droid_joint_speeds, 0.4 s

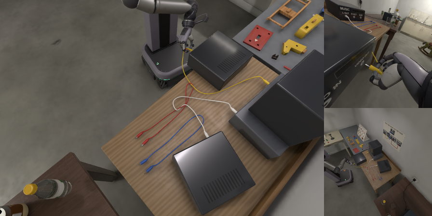R joints 63 48 79 118 19 98 -13, 464 -156 805, 50 12 -86, 23 -97 0, 2, tips 16 28 91, 17 47 92, 6 38 53, -9 36 47. Torso joints 776. Base. Camera 966 -600 1560, -35 19 -92, 50 86 -2

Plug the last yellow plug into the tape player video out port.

[0.01, -0.01, 0.01, -0.02, 0.02, 0.00, -0.01, 1.00, 0.000, 0.000, 0.000, 0.000, 0.000, 0.000, 0.000, 0.000, 0.000, 0.000, 0.000, 0.000, 0.000, 0.000, 0.000, 0.000]
